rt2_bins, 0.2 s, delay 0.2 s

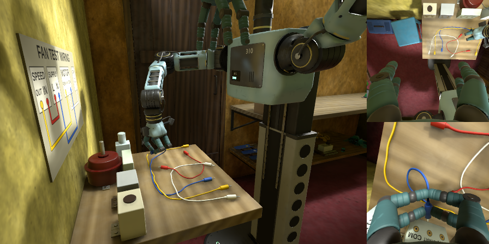R 436 -85 43, -6 -3 -100, -41 91 0, 0, tips 19 -5 108, 19 6 108, -19 11 108, -19 -10 108. L 346 224 424, 0 0 -100, 0 -100 0, 112, tips 19 66 131, 19 -66 131, -19 -66 131, -19 66 131. Base. Camera 576 640 376, -31 -91 -27, -94 33 -2

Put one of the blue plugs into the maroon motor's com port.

0 141 129 121 127 129 116 255 128 128 128 128 128 128 128 128 128 128 128 128 128 128 128 128 128 128 0 128 128 128 128 128 128 128 128 128 128 128 128 128 128 128
